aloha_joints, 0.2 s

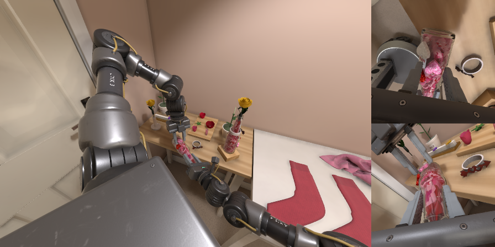R joints 62 -16 -116 85 20 -22 -88, 335 362 51, 13 98 -16, 89 -19 -42, 36. L joints -26 118 3 126 -51 13 35, 346 459 81, -3 -15 -99, 98 -20 0, 37. Torso joints 621. Base. Head 54 39. Camera 101 70 568, 46 63 -63, 81 -59 0
[-0.456, 2.054, 0.059, 2.203, -0.881, 0.232, 0.610, 0.34, 1.090, -0.278, -2.020, 1.491, 0.342, -0.393, -1.531, 0.33, 0.621, 0.000, 0.000, 0.000, 0.942, 0.683]

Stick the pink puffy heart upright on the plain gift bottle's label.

[-0.455, 2.054, 0.059, 2.205, -0.882, 0.232, 0.611, 0.35, 1.089, -0.278, -2.021, 1.491, 0.345, -0.392, -1.533, 0.25, 0.621, 0.000, 0.000, 0.000, 0.942, 0.683]
